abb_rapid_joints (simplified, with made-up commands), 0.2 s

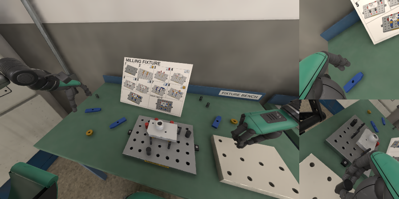R joints 72 81 -66 114 120 -77 -68, 373 -251 126, 0 -1 -100, -13 99 -1, 14, tips 15 33 123, 23 62 125, 6 62 124, -10 43 56, -22 42 51. L joints 109 111 -94 130 74 -67 32, 384 425 171, 0 -1 -100, -99 -17 0, 95, tips 15 8 124, 23 -102 125, 6 -102 126, -10 -40 66, -22 -40 59. Torso joints 272. Base. Head 15 35. Camera 127 22 475, 73 21 -65, 26 -97 -2
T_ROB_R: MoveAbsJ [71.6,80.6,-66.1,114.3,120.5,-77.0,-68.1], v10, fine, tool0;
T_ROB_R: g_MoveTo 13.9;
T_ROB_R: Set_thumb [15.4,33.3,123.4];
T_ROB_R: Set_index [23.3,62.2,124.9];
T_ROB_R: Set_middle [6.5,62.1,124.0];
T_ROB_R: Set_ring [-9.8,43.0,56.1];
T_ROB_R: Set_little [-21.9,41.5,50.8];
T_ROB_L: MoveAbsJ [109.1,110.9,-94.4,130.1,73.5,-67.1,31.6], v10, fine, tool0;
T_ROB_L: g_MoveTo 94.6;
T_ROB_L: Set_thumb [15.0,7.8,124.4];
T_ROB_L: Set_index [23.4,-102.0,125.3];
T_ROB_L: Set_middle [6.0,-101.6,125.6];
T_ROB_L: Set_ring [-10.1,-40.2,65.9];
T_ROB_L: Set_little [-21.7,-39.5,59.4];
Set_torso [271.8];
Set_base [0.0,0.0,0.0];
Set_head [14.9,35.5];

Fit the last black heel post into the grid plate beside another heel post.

T_ROB_R: MoveAbsJ [71.4,79.5,-66.1,116.9,119.3,-75.5,-65.4], v60, fine, tool0;
T_ROB_R: g_MoveTo 0.0;
T_ROB_R: Set_thumb [17.3,50.7,117.2];
T_ROB_R: Set_index [21.2,50.0,120.7];
T_ROB_R: Set_middle [6.4,56.1,121.7];
T_ROB_R: Set_ring [-10.0,42.4,55.9];
T_ROB_R: Set_little [-21.6,41.5,50.7];
T_ROB_L: MoveAbsJ [109.1,111.0,-94.4,130.1,73.6,-67.0,31.5], v10, fine, tool0;
T_ROB_L: Set_thumb [15.2,7.2,124.9];
T_ROB_L: Set_index [23.4,-101.9,125.3];
T_ROB_L: Set_middle [5.9,-101.8,125.5];
T_ROB_L: Set_ring [-10.1,-40.2,65.4];
T_ROB_L: Set_little [-21.3,-39.6,59.1];
Set_base [0.0,-0.2,0.0];
